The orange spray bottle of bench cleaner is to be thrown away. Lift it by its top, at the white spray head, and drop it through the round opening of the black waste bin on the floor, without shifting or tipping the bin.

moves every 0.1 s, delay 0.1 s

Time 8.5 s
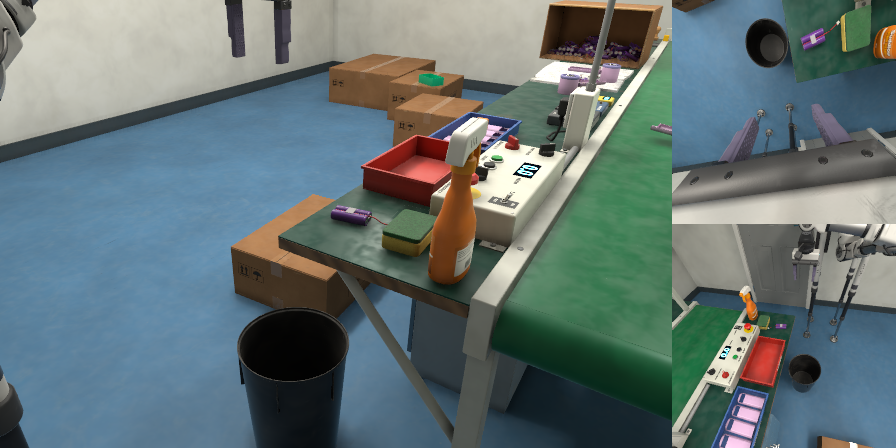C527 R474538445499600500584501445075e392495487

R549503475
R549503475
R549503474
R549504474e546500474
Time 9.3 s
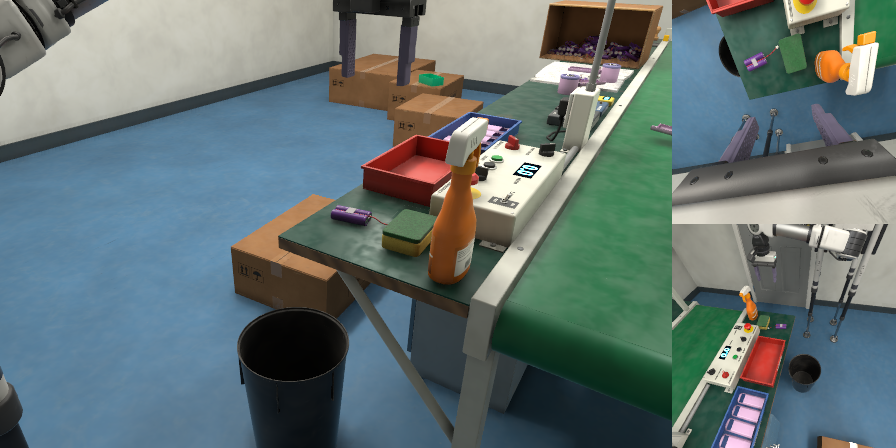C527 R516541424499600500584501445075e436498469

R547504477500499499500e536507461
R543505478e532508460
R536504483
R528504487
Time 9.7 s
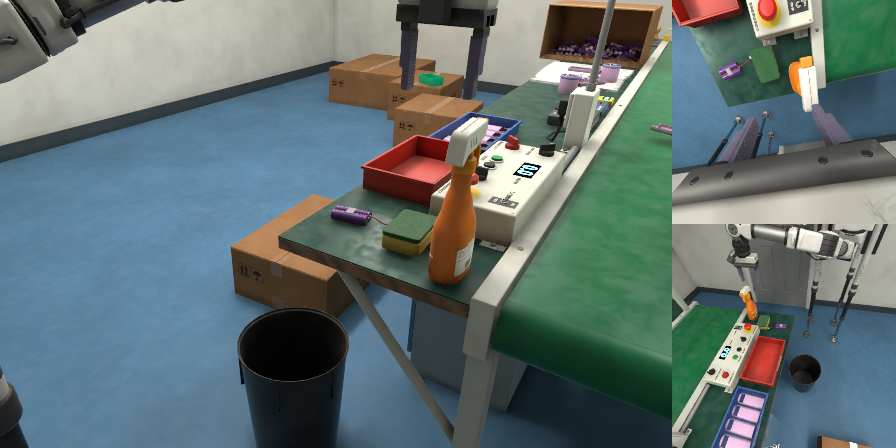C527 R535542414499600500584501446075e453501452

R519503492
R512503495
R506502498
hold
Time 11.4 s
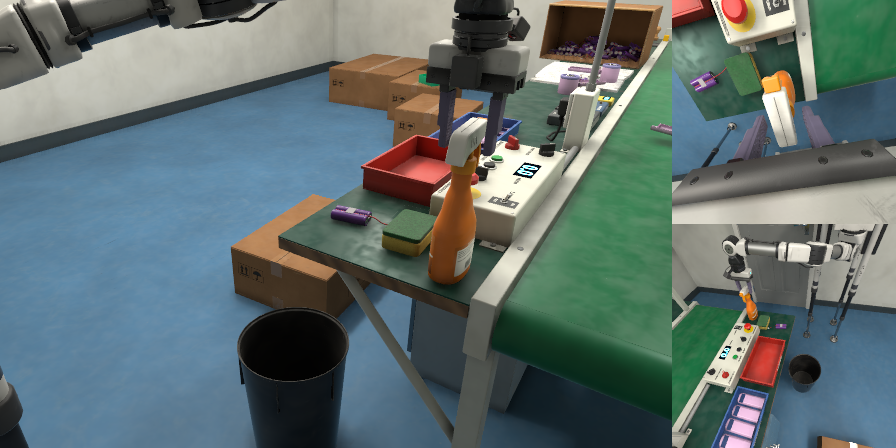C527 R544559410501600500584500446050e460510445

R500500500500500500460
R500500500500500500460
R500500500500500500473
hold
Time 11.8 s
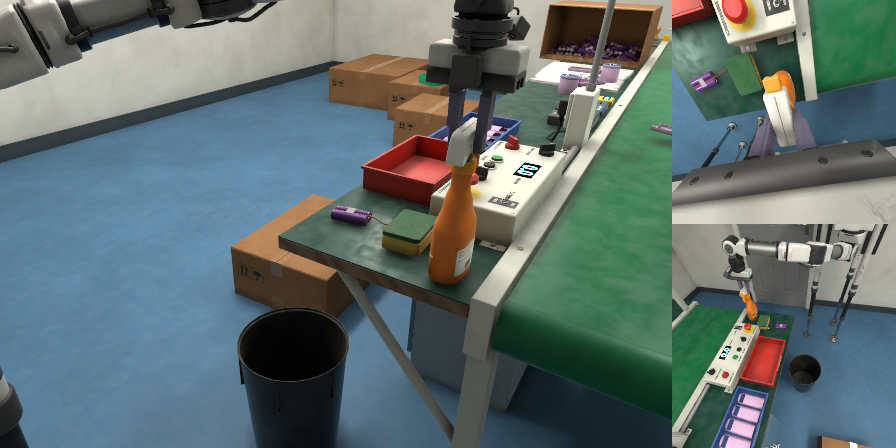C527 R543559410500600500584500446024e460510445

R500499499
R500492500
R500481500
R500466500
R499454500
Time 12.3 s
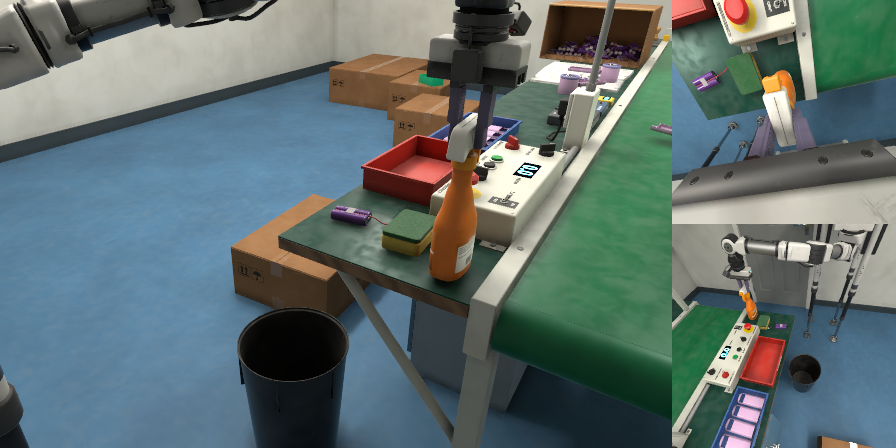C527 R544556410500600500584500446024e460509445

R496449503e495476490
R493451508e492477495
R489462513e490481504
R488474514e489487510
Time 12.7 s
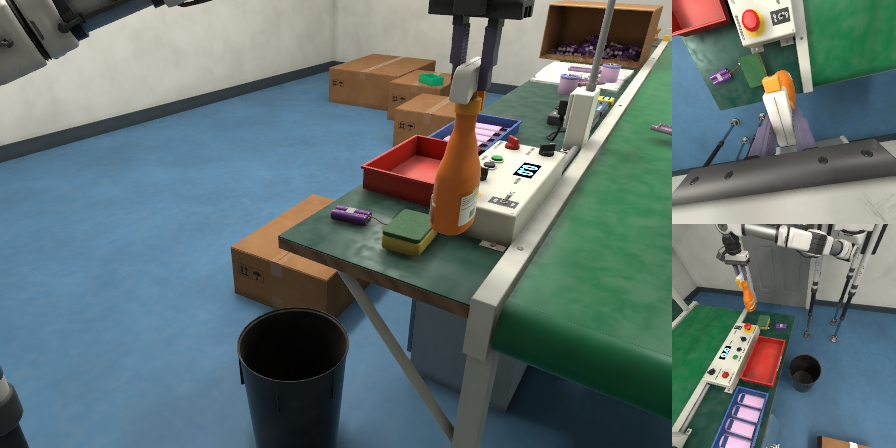C527 R542537412500600500584500446024e459501441

R492487510e492493508
Re497497502
hold
R500498500
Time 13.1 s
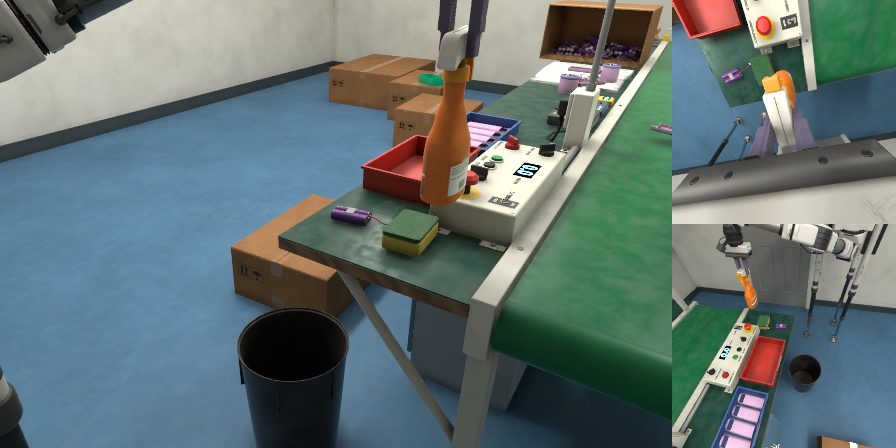C527 R539530416501600500584500446024e456497443

hold
hold
R492496509
R484494519
R475492530
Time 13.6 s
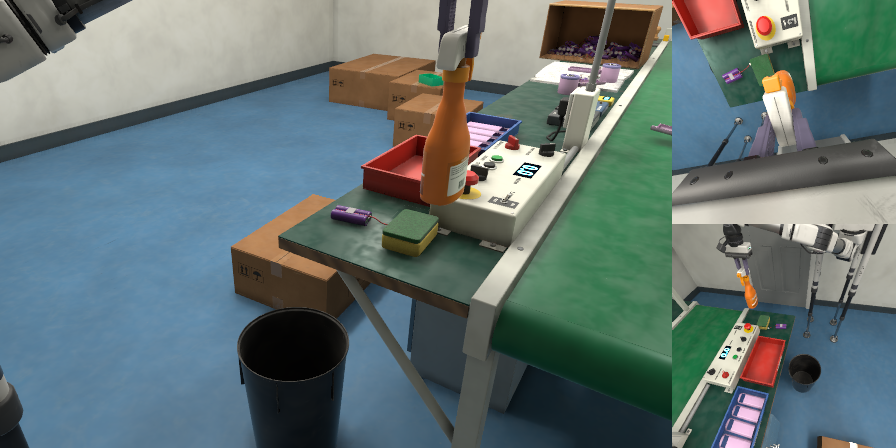C527 R538530417500600500584500446024e455497445

R470491534e471492536
R466492539e465493539
R464493543e463494538
R462496545e461495536
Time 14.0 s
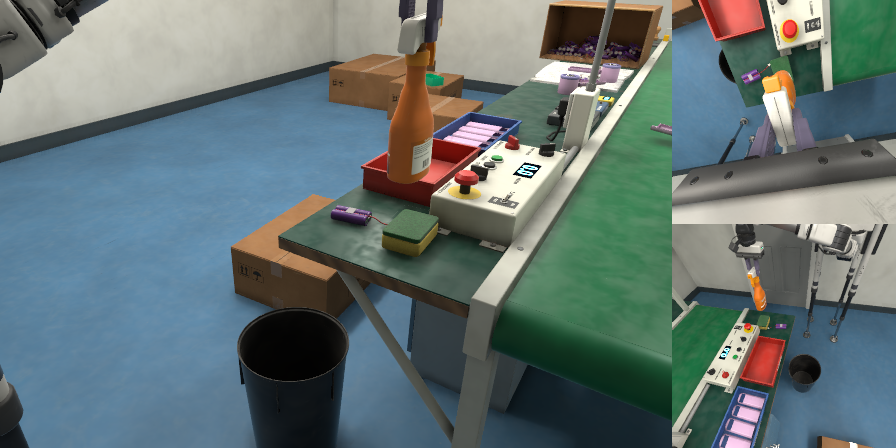C527 R526527431501600500584499446024e443494460

R462497544e459498534
R462500544e459502531
R463504544e459504529
R463509544e458507527
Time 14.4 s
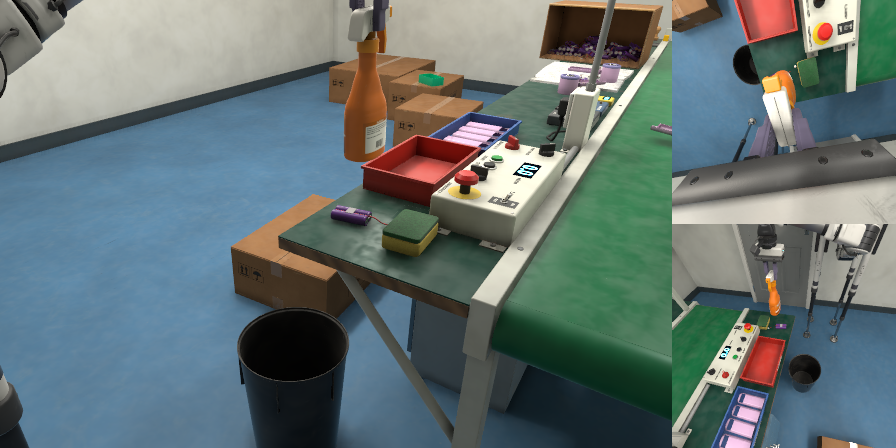C527 R510527449501600500584499446024e426494474

R464512543e459508524
R465517541e460512522
R467523539e461515520
R470530536e464518517
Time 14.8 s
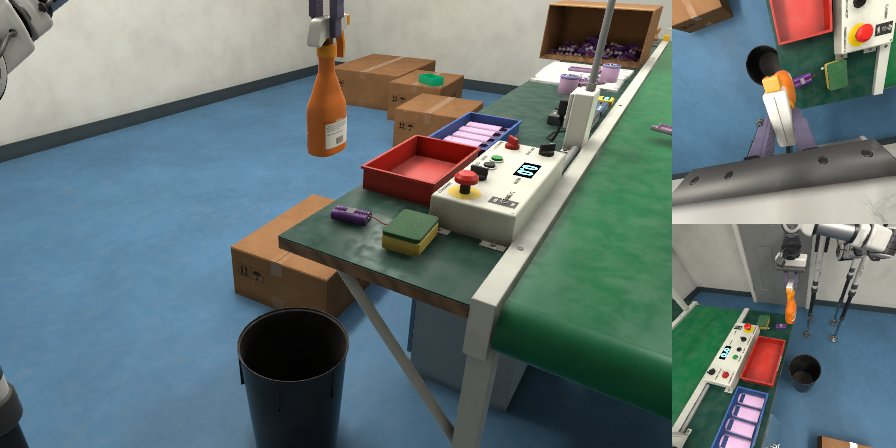C527 R494533467501600500584499446024e408498485

R472536532e467521515
R477543527e472523513
R481547522e477524511
R485550517e483525509
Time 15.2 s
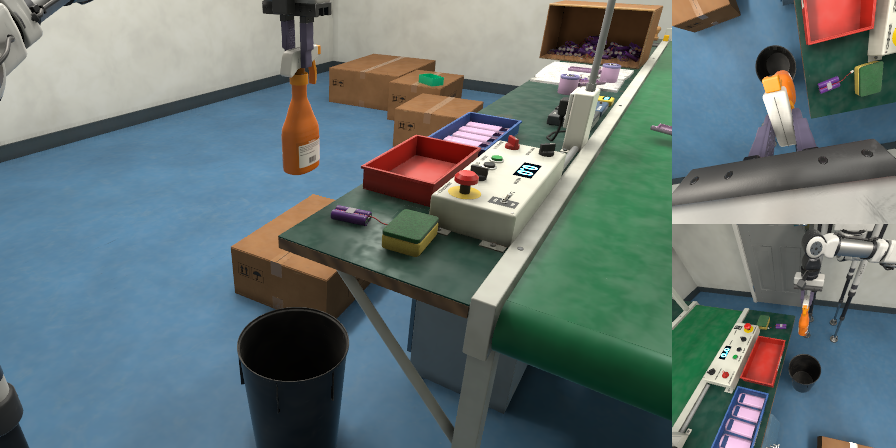C527 R482549481501600500584499446024e393507491

R488552514e486527508
R491553511e490526506
R493554508e492527505
R494555506e495528504
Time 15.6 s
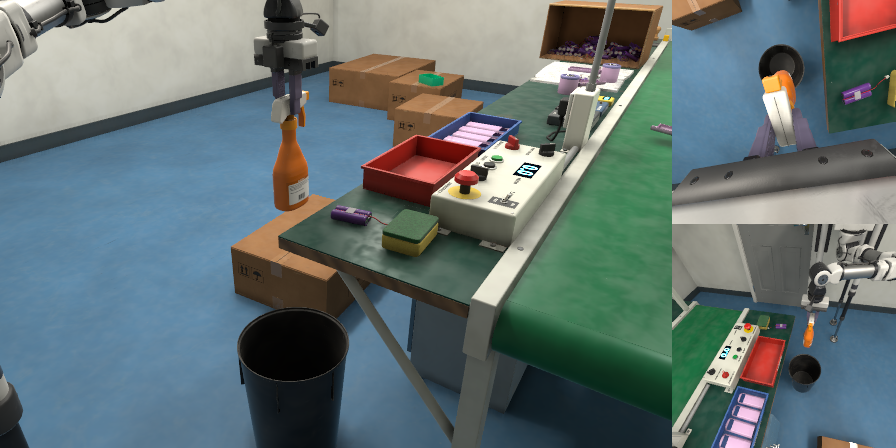C527 R477572487501600500584499445024e386518495

R495555504e497529503
R496555503e499528502
R497555503e502526502
R498555502500500501500e503528499
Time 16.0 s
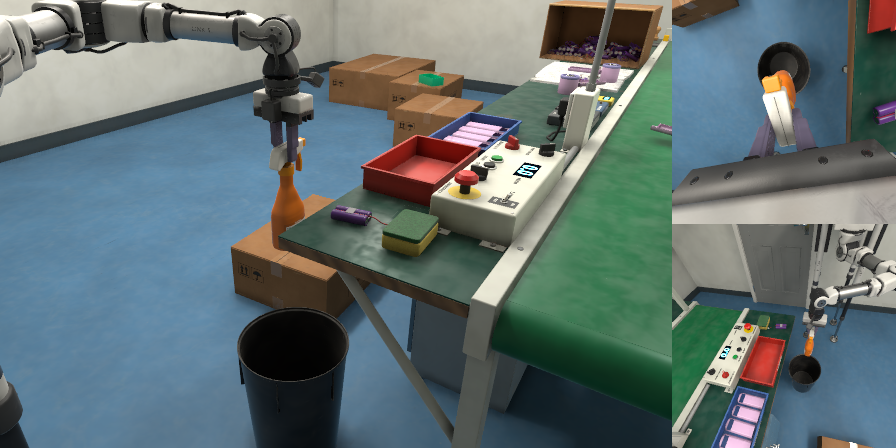C527 R475596489501600500584499445024e384531496

R498555501e505530499
R499554500e504525498
R499556500e505528497
R500554501e507529495
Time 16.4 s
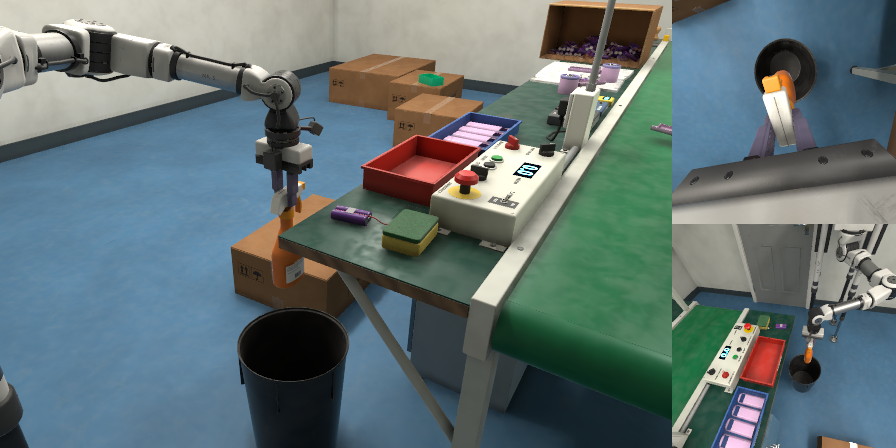C527 R474621490501600500584499445024e385543496

R499555500e508530494
R499555500e509529493
R499555500e510528492
R499555500e511529490
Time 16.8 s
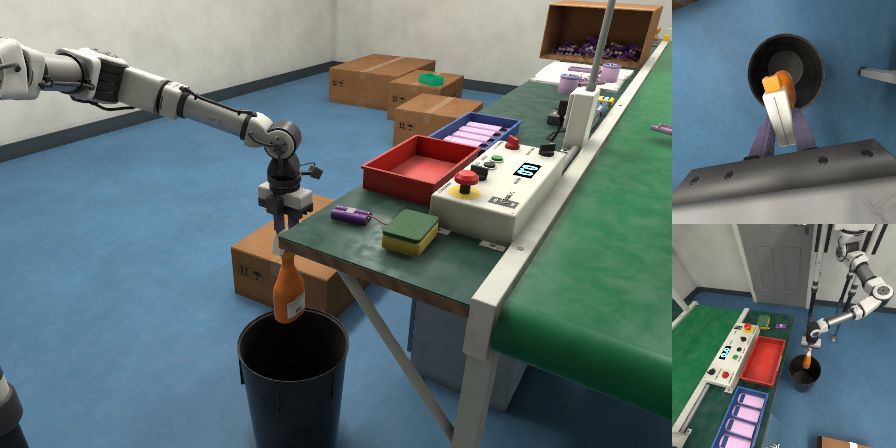C527 R475645490501600500584499445024e388556493

R499554500e512531488
R500554500e514529487
R500555501e516530485
R500555500e517529483
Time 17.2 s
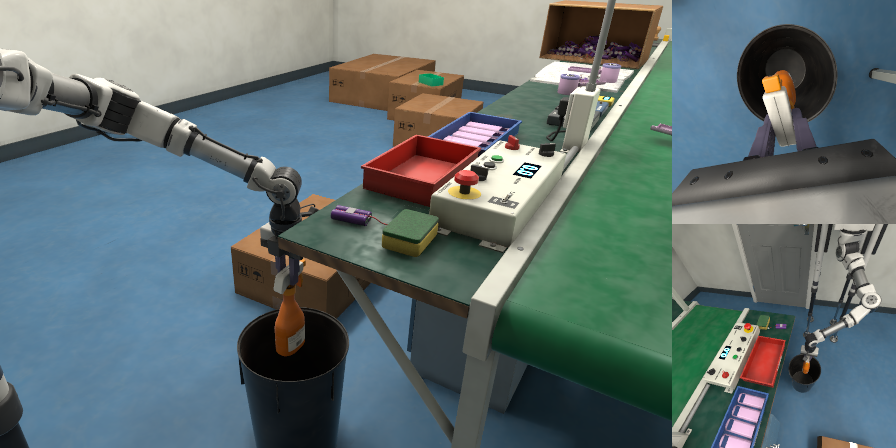C527 R474669490501600500584499445024e393569488

R499554500e518530480
R499549500e519529479
R500544500e519526479
R501536500e518521481
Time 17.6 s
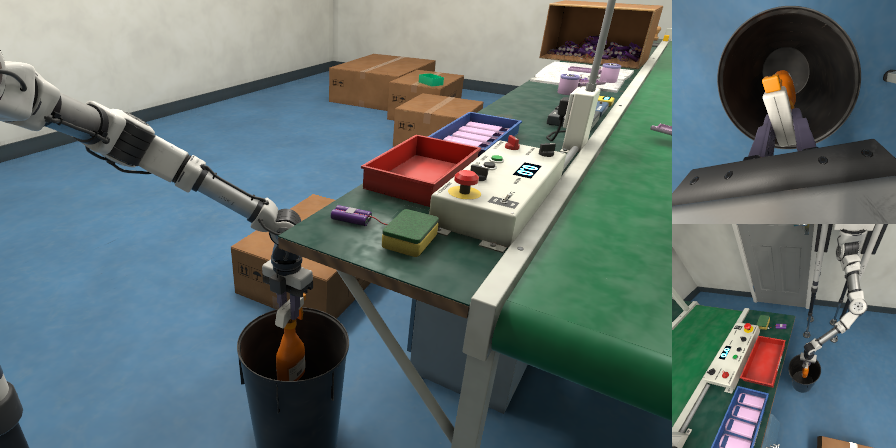C527 R474693490500600500584499445024e401582480

R500528500e516518483
R500519501e513512487
R500512500e509508491
Re505503496
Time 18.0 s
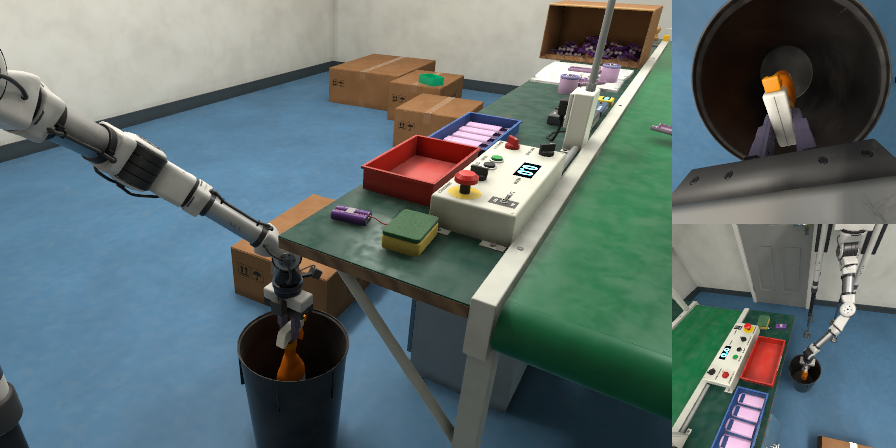C527 R474707490500600499584499445024e407589472

R500500500
hold
hold
R500499500500500500531
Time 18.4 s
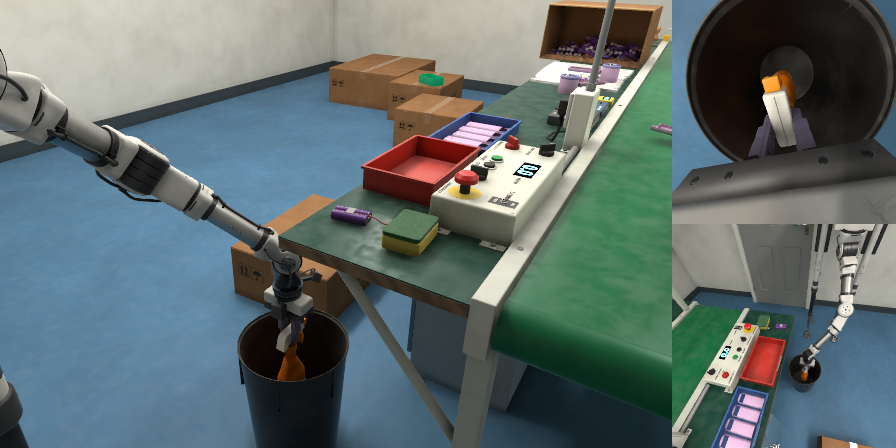C527 R474709490501600500584499446024e408590471

hold
hold
hold
R500499500
hold
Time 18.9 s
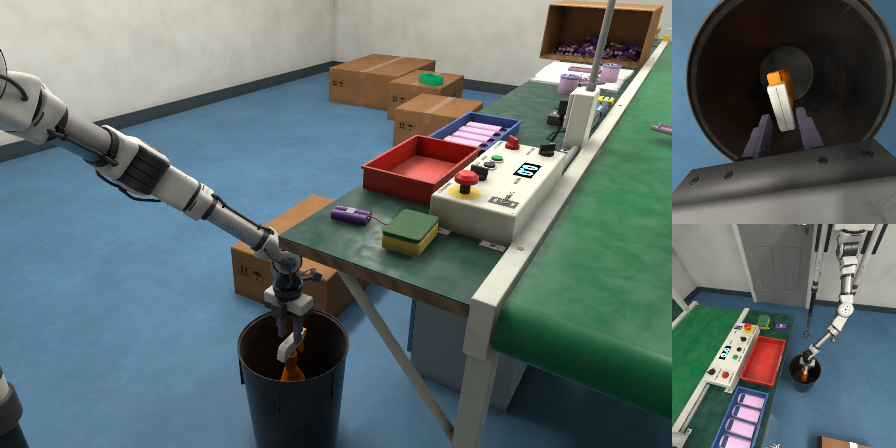C527 R475708490501600500584499446042e408590471

R500499500500500501540
R499491500500500501540
R498482501500500500540
R496473503500500500527
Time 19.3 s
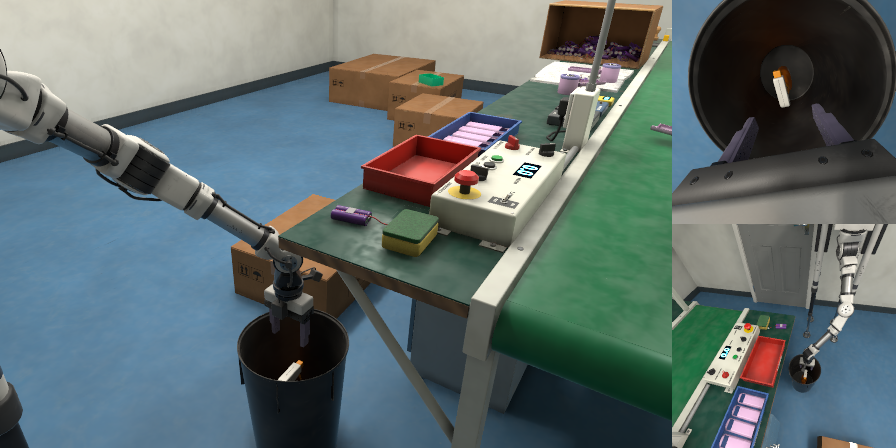C527 R474707490500600500584500445083e408589472

R496466503e481480522
R495463503e481477522
R495464503e482478519
R496470502e486482514
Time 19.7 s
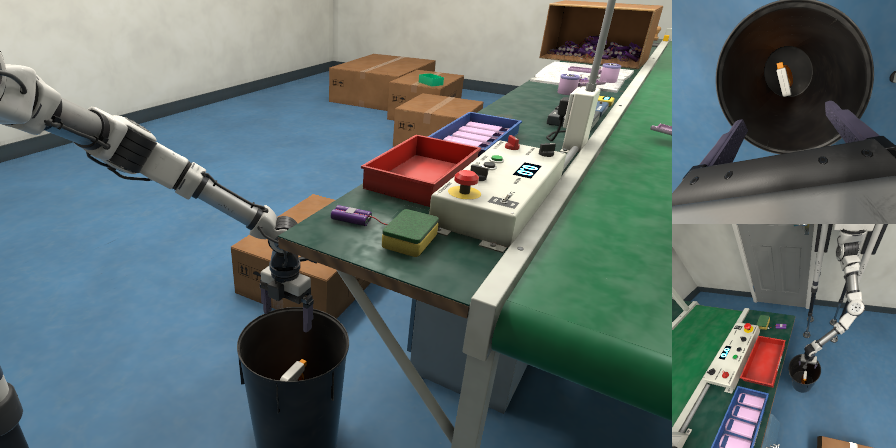C527 R473694491500600500584500445110e400582480

R497477501
R499488500
R500496501
hold
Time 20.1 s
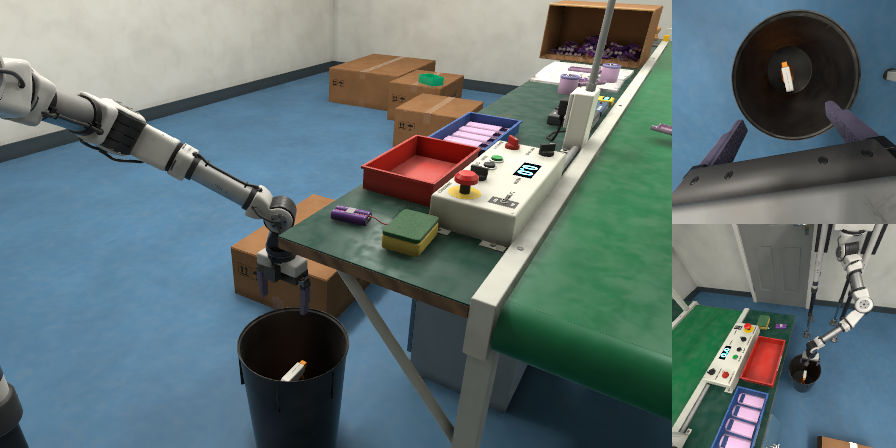C527 R471684492500600500584500445110e395576485

hold
hold
hold
hold
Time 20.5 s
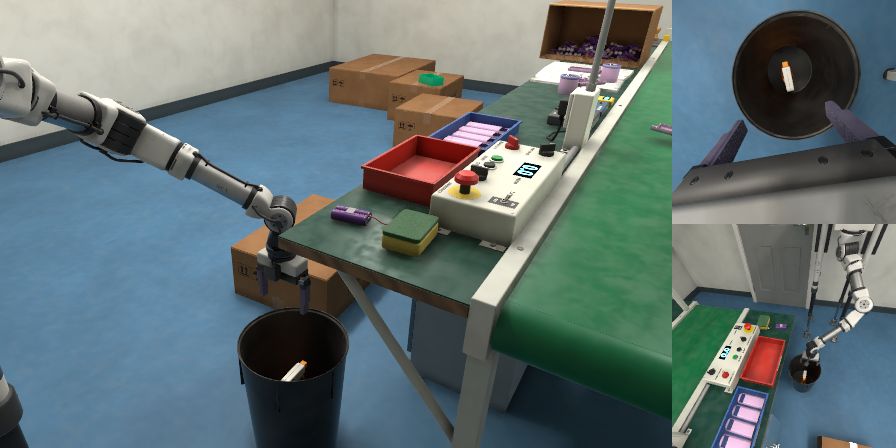C527 R471684492500600500584500445110e395576484

hold
hold
hold
hold
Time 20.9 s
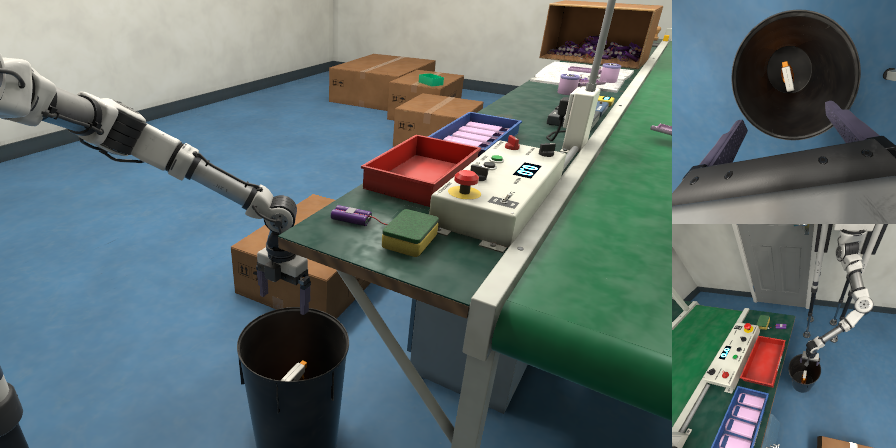C527 R471684492500600500584500445110e395576484

hold
hold
hold
hold
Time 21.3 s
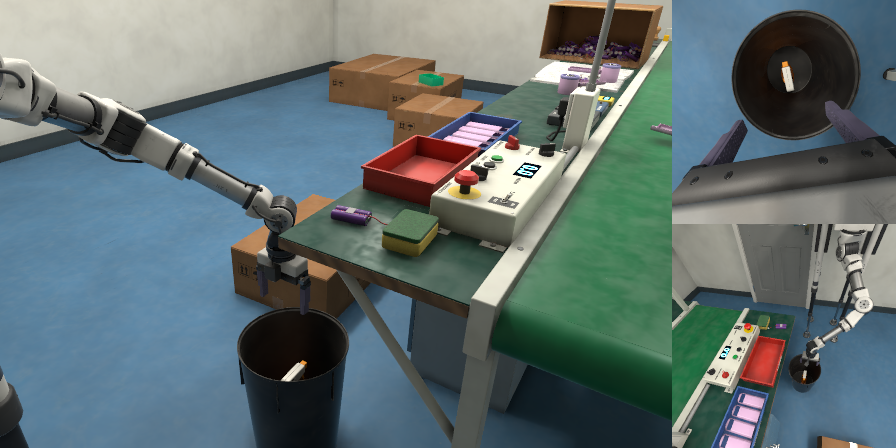C527 R471684492500600500584500445110e395576484

done
